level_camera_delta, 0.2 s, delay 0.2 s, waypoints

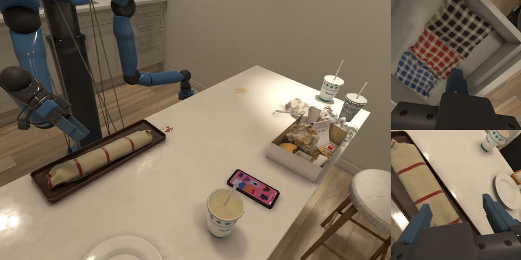R -295 510 577, 75 62 -23, 21 -56 -80, 94. L 33 933 1379, 15 98 -15, -96 18 21, 0. Base. Camera 1560, 6 63 78, 100 -9 0

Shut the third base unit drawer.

R500499500500500500500 L486499514497485501500 B500500500
